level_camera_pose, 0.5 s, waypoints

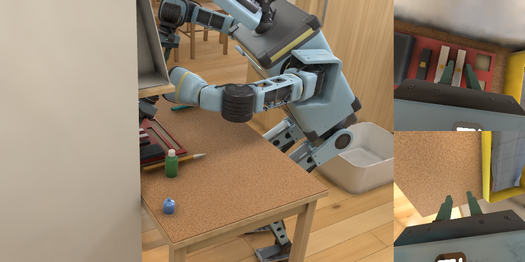R -122 667 1711, -21 98 -3, -85 -20 -48, 35. L -197 767 1323, -46 85 -24, -47 -1 88, 27. Base. Camera 796, 2 50 87, 100 -4 0
R469667678479598497415480452035 L451692581454585476453499588027 B500500500

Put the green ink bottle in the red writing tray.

L456684583453585476453499588027
